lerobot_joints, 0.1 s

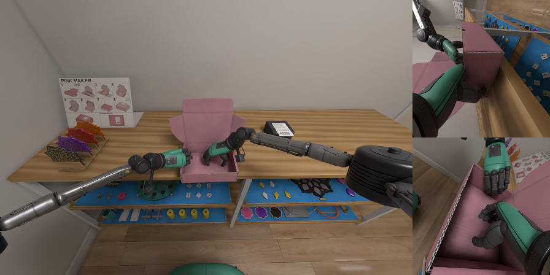R joints 74 32 -91 75 -77 45 129, 524 -44 18, 3 0 -100, 16 99 0, 52, tips 14 14 125, 22 81 126, 4 81 125, -13 81 122, -27 83 109. L joints 42 51 -65 98 -106 17 105, 541 113 29, 73 -7 -68, 2 100 -9, 6, tips 17 -44 123, 21 -65 124, 4 -65 125, -13 -66 122, -27 -67 109. Torso joints 285. Base. Head 0 37. Camera 118 0 547, 75 0 -67, 0 -100 0
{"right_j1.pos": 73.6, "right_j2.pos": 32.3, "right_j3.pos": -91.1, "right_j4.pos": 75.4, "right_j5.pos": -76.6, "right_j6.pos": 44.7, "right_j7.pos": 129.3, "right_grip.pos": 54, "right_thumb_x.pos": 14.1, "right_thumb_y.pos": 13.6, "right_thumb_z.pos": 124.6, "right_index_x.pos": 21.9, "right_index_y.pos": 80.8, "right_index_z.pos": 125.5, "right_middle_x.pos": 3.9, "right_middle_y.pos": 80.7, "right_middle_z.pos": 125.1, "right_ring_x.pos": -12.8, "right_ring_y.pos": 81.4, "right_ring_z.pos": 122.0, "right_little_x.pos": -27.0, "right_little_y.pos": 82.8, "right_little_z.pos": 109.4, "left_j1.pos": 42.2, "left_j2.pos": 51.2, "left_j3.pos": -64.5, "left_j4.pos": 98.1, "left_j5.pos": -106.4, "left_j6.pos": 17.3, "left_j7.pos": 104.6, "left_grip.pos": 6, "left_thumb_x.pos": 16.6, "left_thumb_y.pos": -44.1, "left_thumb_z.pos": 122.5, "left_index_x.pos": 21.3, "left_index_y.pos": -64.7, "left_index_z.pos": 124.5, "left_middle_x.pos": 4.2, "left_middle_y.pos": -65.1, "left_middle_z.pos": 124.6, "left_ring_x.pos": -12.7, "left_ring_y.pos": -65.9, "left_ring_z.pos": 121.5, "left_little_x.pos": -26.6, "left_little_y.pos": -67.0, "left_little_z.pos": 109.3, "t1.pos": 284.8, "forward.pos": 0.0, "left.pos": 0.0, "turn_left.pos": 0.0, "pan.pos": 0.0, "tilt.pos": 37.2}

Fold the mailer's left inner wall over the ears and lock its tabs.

{"right_j1.pos": 72.4, "right_j2.pos": 31.6, "right_j3.pos": -91.0, "right_j4.pos": 73.8, "right_j5.pos": -75.9, "right_j6.pos": 44.6, "right_j7.pos": 127.3, "right_grip.pos": 51, "right_thumb_x.pos": 15.3, "right_thumb_y.pos": 16.5, "right_thumb_z.pos": 125.1, "right_index_x.pos": 22.4, "right_index_y.pos": 81.3, "right_index_z.pos": 125.6, "right_middle_x.pos": 3.5, "right_middle_y.pos": 80.1, "right_middle_z.pos": 125.8, "right_ring_x.pos": -12.8, "right_ring_y.pos": 81.4, "right_ring_z.pos": 122.0, "right_little_x.pos": -27.0, "right_little_y.pos": 81.9, "right_little_z.pos": 109.3, "left_j1.pos": 41.5, "left_j2.pos": 50.5, "left_j3.pos": -65.6, "left_j4.pos": 96.6, "left_j5.pos": -106.0, "left_j6.pos": 14.8, "left_j7.pos": 101.3, "left_grip.pos": 0, "left_thumb_x.pos": 17.0, "left_thumb_y.pos": -53.1, "left_thumb_z.pos": 118.7, "left_index_x.pos": 20.5, "left_index_y.pos": -61.0, "left_index_z.pos": 123.5, "left_middle_x.pos": 4.3, "left_middle_y.pos": -64.1, "left_middle_z.pos": 124.3, "left_ring_x.pos": -12.4, "left_ring_y.pos": -64.7, "left_ring_z.pos": 121.1, "left_little_x.pos": -27.3, "left_little_y.pos": -66.3, "left_little_z.pos": 108.9, "t1.pos": 283.5, "forward.pos": 0.0, "left.pos": 0.0, "turn_left.pos": 0.0, "pan.pos": 0.1, "tilt.pos": 37.2}
